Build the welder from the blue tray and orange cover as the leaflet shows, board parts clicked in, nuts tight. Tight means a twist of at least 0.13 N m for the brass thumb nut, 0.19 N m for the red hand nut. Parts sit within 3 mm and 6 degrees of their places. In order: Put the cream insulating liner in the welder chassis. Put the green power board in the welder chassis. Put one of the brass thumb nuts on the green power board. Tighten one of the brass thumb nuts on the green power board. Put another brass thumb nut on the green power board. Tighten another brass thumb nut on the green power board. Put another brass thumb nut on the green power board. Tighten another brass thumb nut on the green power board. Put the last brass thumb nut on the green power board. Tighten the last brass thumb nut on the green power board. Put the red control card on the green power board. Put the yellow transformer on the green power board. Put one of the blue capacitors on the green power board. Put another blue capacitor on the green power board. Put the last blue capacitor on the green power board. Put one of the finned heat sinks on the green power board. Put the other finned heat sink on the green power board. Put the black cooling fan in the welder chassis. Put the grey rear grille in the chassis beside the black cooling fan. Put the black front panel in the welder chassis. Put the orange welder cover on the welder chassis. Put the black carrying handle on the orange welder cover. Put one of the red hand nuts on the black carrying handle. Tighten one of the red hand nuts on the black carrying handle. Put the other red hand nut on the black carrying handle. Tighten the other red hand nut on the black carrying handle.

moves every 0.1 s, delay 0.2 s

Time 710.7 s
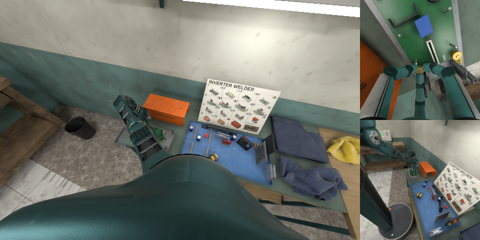C558 R435681356492600501403492477011t500486651i513507651m489506651e462616298

R500499500500515500500
R500499500500509501500m529483477
R500499500500504501500
hold
hold
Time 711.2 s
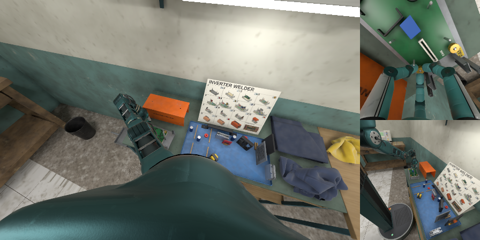C558 R435681356492600503400492500011t500486651i512507651m488507651e461612301

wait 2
Rt500513494i483490490m516491490
Rt500499500i499500500m501500500
Ri501500500m499500500
Rt500499500i501501500m499501500
Rt500499499i501501499m499501499
Rt500498499i502501499m498501499
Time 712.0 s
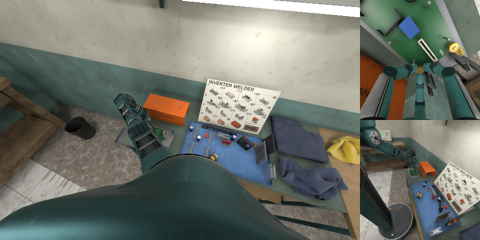C558 R435681356492600503400492501015t500484652i514508652m487508652e461612302

Rt500497499i503501499m497502499
Ri502501500m498501500
Rt500499500
hold
Rt500501500
hold
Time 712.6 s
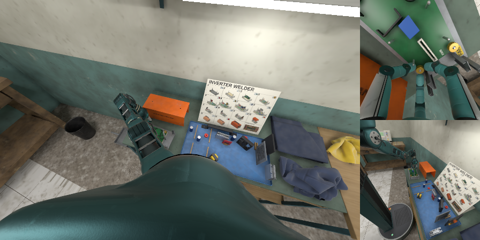C558 R435681356492600503400491501021t500481651i517510651m484509651e461612302

hold
R500500500500486500500
R500500500500474500500
R500500500500481499500t500498501i501501501m498501501
hold
R500500500501499500500t500497501m498501501
Ri501501500m498501501
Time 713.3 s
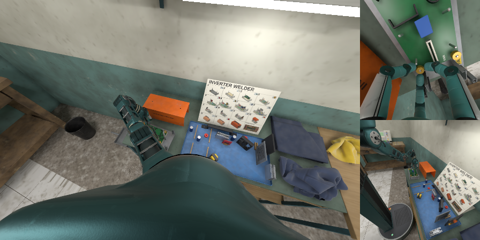C558 R435681356492600500403492477022t500481651i517510652m484509651e462616299

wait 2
Rt500499501
Rt500501501i498499500m502499500
Rt500503501i496498500m504497500
Rt500504500
Rt500505500i496498500m505497500
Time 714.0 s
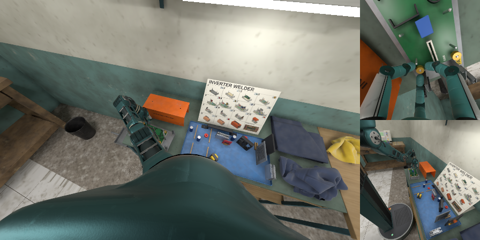C558 R435681356492600501403492476025t500480652i518510652m482510653e462617298

Rt500505500i496498500m504498500
Rt500502499i497498498m504498498
Rt500512494i484491491m515491491
Rt500521487i474485481m526485480
R500500500500501500500t500524485i470483477m530483476
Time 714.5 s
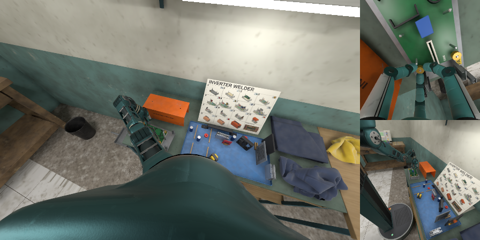C558 R435681356492600501403492476015t500484652i514508652m487508652e462617298

R500499499500507500500t500524485i470483476
R500499499500513501500
R500499499500516501500
R500499499500516500500
R500499499500510500500
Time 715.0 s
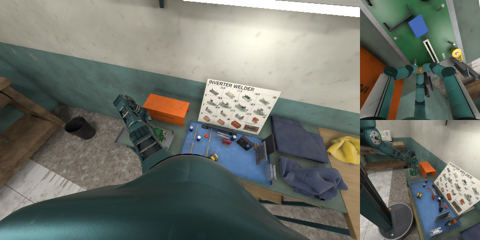C558 R435681356491600502401492489011t500486651i513507651m488507651e462615299

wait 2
Rt500518490i477486484m523486484
Rt500506497i491495496m509495496
Rt500499500i501500500m499500500
Rt500499500
Rt500499499i502501499m499500499
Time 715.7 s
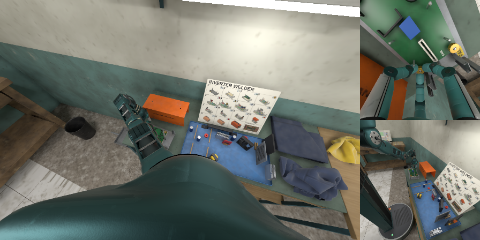C558 R435681355492600503400492501012t500486651i513507651m487507652e461613301

Rt500499499m499501499
Rt500497500i503502500m498501500
Rt500497500m498501500
Rt500498500
Rt500498501m498501500
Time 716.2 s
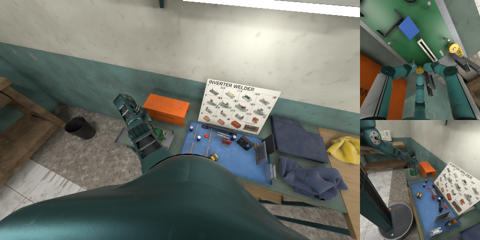C558 R435681355492600503400492501019t500482651i516509651m485509652e461613301

Rt500498501i502501501m498501500
Rm498501501
Rt500498501
R500500500500498500500
R500500501500486500500t500498501
R500500501500476500500
R501500500500482500500
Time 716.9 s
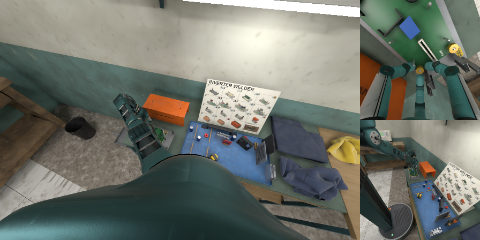C558 R435681356492600503400492497026t500479652i518511652m482511653e461613301

hold
R500501500500499500500
hold
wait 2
Rt500502500i498499500m503498500
Rt500505500i496498500m505497500
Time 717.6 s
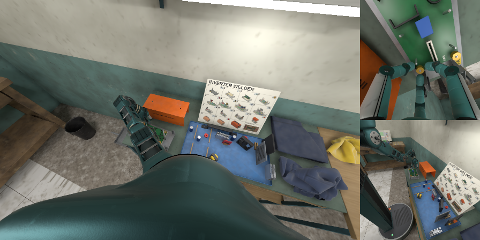C558 R435681356491600501403492476026t500478652i518511652m481511653e462617298

hold
Rt500505500i496498500m505497499
Rt500504500i496498500
Rt500504498i495497497m507496496
Rt500514493i482490489m519489488
Rt500522486i472484479m529483478
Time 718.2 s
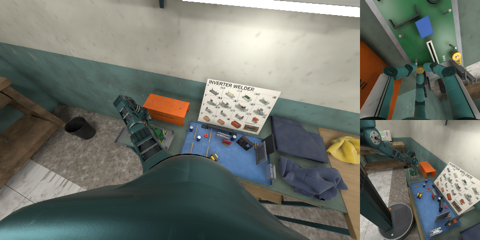C558 R435681356491600501403492476015t500484653i514508653m486508653e462617298

R500500500500501500500t500524485i471483477m531482475
R501499500500507500500t500521487i474485480m528484479
R501499499500513500500t500516491i479488486m522487485
R501499499500516500500t500517490i478487484m523487483
R501499499500516500500t500520488i475486481m526485480
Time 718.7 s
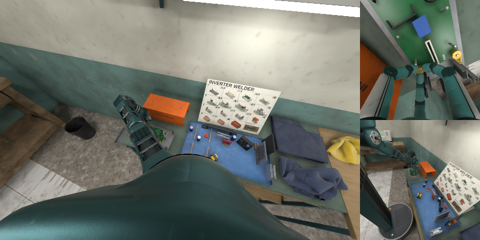C558 R435681356491600501402492480011t500486651i513507651m488507651e462616298

R501499500500510500500t500523486i473484479m529483477
Rt500524485i472484478m531482475
Rt500523486
hold
Rt500517490i478487484m525486482
Rt500506497i492495496m509495495
Rt500499500i501500500m499500500
Rt500499500
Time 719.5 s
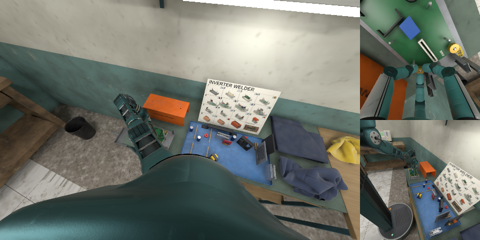C558 R435681356492600503400492500012t500486651i512507651m488507652e461613301

Rt500498500i501501500m499501500
Rt500498500i501501500m499501500
Rt500497499i502501499m498501499
Rt500498500i502501499
Rt500499500
Rt500498501i501501501m497502501
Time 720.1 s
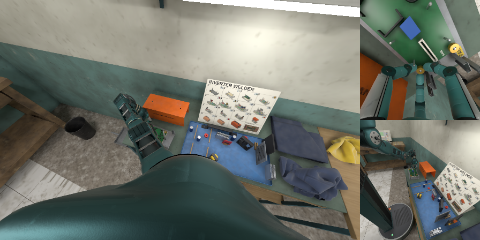C558 R435681356492600503400492501018t500483651i515509651m485509652e461613301

Rt500498501i502501501
Rt500497501i502501501
hold
Ri501501501
hold
R500500500500498500500t500499501
R500500500500486500500t500498501
R500500500500476500500t500499501
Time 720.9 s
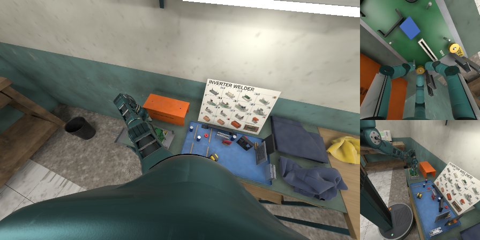C558 R435681356492600503400492501026t500479652i519511652m482511653e461613301

R500501499500482500500
R500501500500493500500
R500501500
Rt500499500
hold
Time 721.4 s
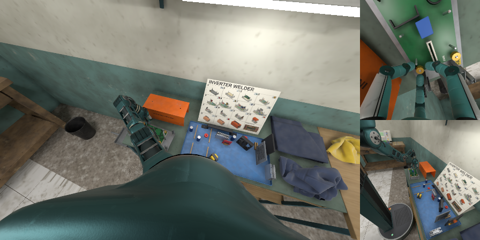C558 R435681356491600501403492475027t500478653i519511653m482511653e462617298

hold
R500499500
R500493500e500492500
R500484500e500483500
R500477500e500478500
R501474500e500479500
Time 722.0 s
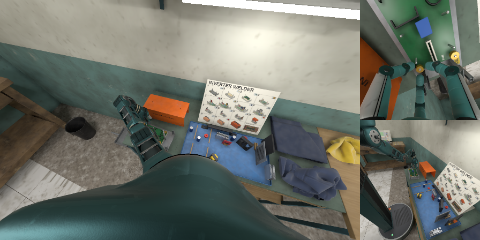C558 R435681355491600501403492476027t500478653i519511653m482511653e462618298

R501474500e500479500
R500477500e500479500
R500480500e499479500
R500480500e499479500
R500482500e500479500
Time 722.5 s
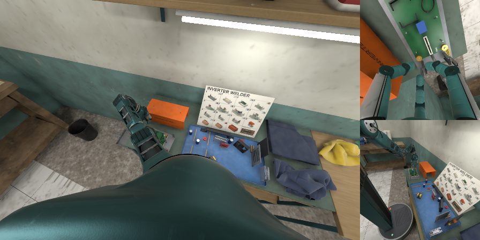C558 R435679356491600501403492476027t500478653i519511653m482511653e462617298

R500488500e499481500
hold
R500499500
hold
hold
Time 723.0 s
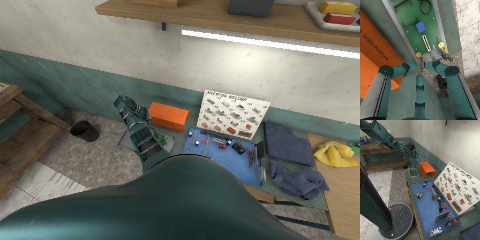C558 R435681356491600501403492476027t500478653i519511653m482511653e462617298

R510493497t500501500i499499500m501499500
R521487494501500501500t500503499i496498499m504498499
R535492491t500509497i489494495m511493495
R547499488501500502500t500503499i496498498m504498498
R552503487501499503500t500499501i502501501m497502501
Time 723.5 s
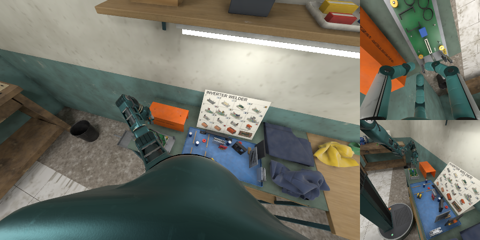C558 R441678354490600502403491476023t500480652i517510652m484509652e466622295

R552504487501499502500
R551504487501500502500
R550504487501500502500
R550503487501500502500
R551503487502500502500
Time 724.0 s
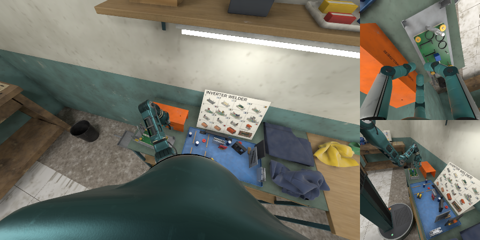C558 R469679347485599504404487475022t500480652i517510652m483510652e484638284

R551504487
R551504487501500501500
R550504487501500502500
R550504487502500502500
R551503487502500502500
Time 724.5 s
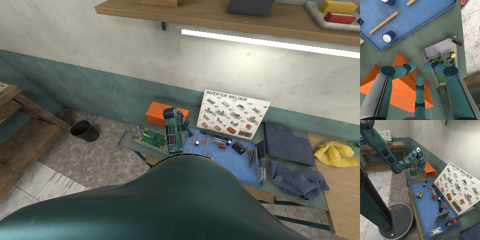C558 R497681341481598506405483474023t500480652i517510652m483510652e498645272

R551503487501500502500
R551503488501500502500
R550504487501500501500
R550504487502500501500
R550503487502500502500
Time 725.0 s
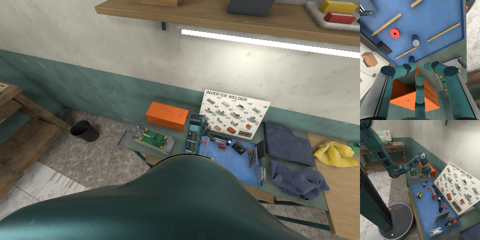C558 R525683334476597509406479473023t500480652i517510652m483510652e507647265

R551503487501500502500
R551503487501500502500
R550503488502500502500
R549503488502500501500
R544503489501500501500
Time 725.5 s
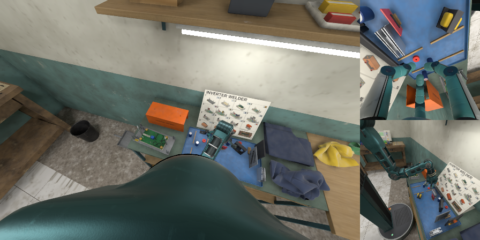C558 R550685328471595511407475472023t500480652i517510652m483510652e516646264

R536503490501500501500
R524506494
R513509497
R505507499
hold
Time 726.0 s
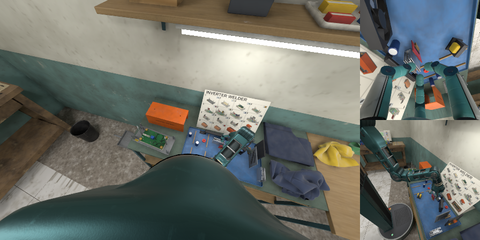C558 R572688323468594513408473471023t500480652i517510652m483510652e526643267

hold
hold
hold
R498510499500501500500t500502499i498499499m502499499
R497521499500503501500t500506498i493496497m507496497
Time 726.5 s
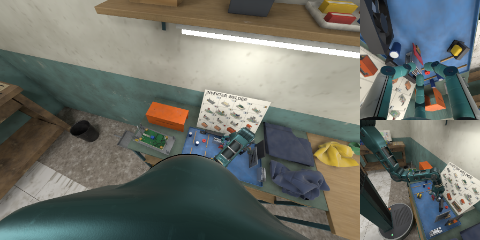C558 R573689323469594513408474471023t500480652i517510652m483510652e527643266

R498522500t500502499i498499499m502499499
R499518500t500505498i494496497m506496497
R500510500t500497501i504502502m497502502
R500503500
Rt500496502
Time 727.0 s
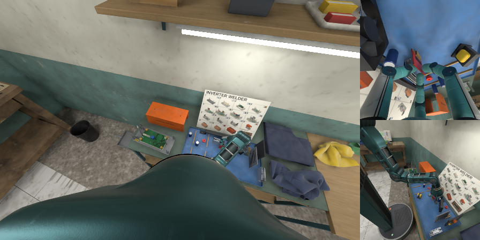C558 R572698322468594514407473474012t500485651i512507650m488507650e526643265

Rt500501501i500500501m500500501
Rt500504500i497498500m504498500
Rt500505500i496498500
Rt500505500i496498500m504498500
Rt500504500i496498500m504498500
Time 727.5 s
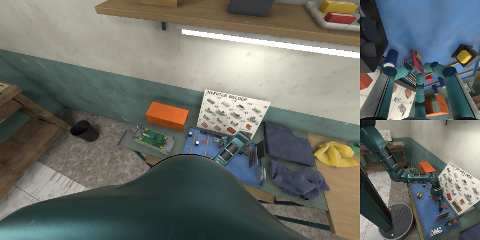C558 R573698322469594514407473474016t500484652i514508652m486508652e526643265

Rt500505500i496498500m504498500
Rt500505500i496498500m504497500
Rt500506500i496497500m505497500
Rt500506500i500500499m500500499
Rt500508495i491495494m509495494
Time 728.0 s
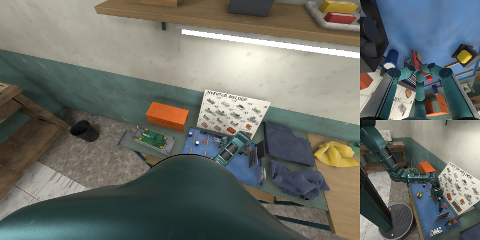C558 R573698322469594514407473474006t500489653i510506653m491505653e525643265

Rt500520486i475486481m524486481
Rt500530476i464479466m535480467
Rt500531475i462478462m535480464
Rt500525482i467481471m530483473
Rt500524483i468482473m529483475
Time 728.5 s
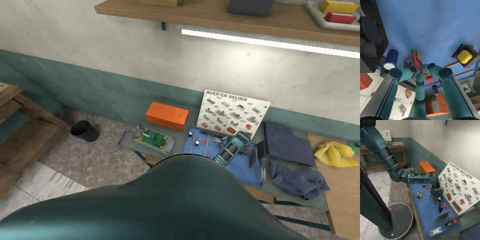C558 R572698322469594514407473474000t500493651i509505652m494503650e525643265

Rt500526480i465480468m532482470
Rt500529477i462478463m534480465
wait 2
R500484499
R498467499
R491458501t500527480i464479467m532481469
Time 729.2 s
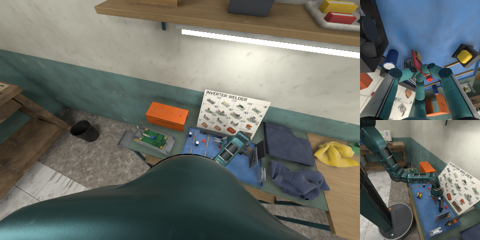C558 R572698322469594514407473474000t500494651i509505651m495503650e525643265

R479459504t500528479i464479466m533481468
R465472507499501500500t500529477i463478463m534480465
R453486509
R447493510
R447494510499501502500
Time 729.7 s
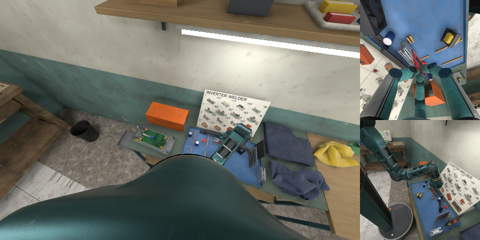C558 R564680324470594515407474475000t500494651i509505651m495503650e522644266

R448495509
R448495509
R448494510500501501500
R448494510
R448495509499501501500
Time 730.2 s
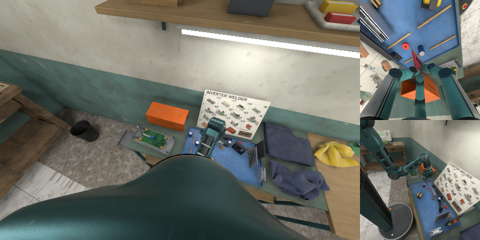C558 R538676328469594514407473476000t500494651i509505651m495503650e511647263

R448495509
R448494510
R448494509501500502500t500527480i464479467m532481469
R449495509504501502500t500528479i464479466m533481468
R449495509507501502500t500529477i463478463m534480465
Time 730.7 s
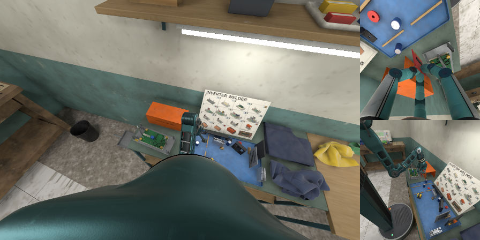C558 R506673333469594514406473478000t500494651i509505651m495503650e503647265

R448494508507501503500t500525482i467481471m530483473
R449494508506501504500t500524484i468482473m529484475
R449495509505500505500t500526480i465480468m531482470
R449495509504500505500t500529477i462478463m534480465
R449494509504500505500
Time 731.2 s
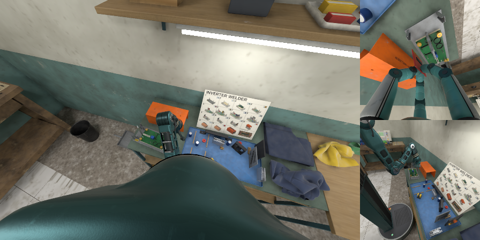C558 R480670338467591523407472478000t500494651i509505652m495503650e496646266

R449495509503500505500
R449498509501501504500
R451503509498501503500
R461519507494500500500
R474535505491500496500
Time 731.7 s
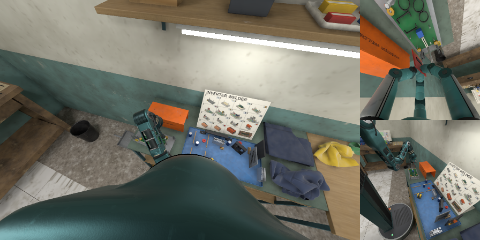C558 R448668343460587530409466477000t500494651i509505651m495503650e485643272

R487540503491500495500
R497537501492500496500
R501529500494500496500
R501520500495500497500
R500510500497500498500
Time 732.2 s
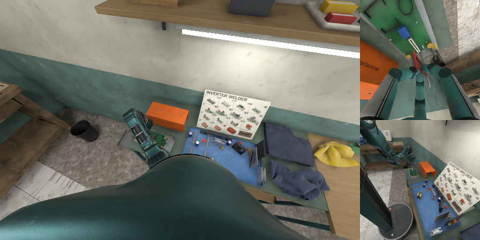C558 R436685345465592517407468482000t500494651i509505651m495503650e477638279

R501503500t500527480i464479467m532481469
Rt500522485i470483475m527485477
Rt500521486i471483477m525485479
hold
R500500500
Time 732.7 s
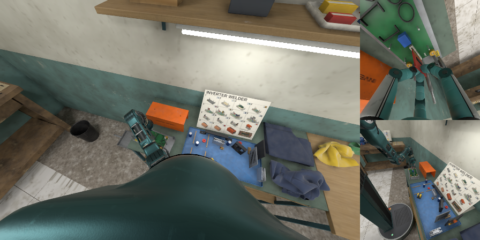C558 R436690345468594513406470483000t500494651i509505652m495503650e476637281

hold
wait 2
R500501501499499501500
R501503502498499501500
R501505502
R500505501
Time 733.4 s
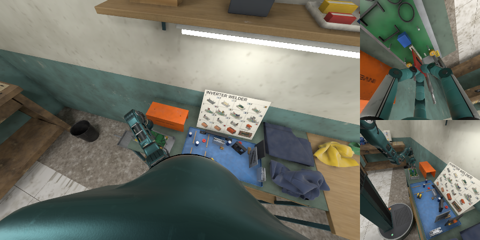C558 R436690345468594512406470483000t500494651i509505652m495503650e476636281

R500505500
R500505500
R500507500t500523485i469482475m527484477
R500508499t500525481i466481470m530483472
R500500500t500529477i462478463m534480465
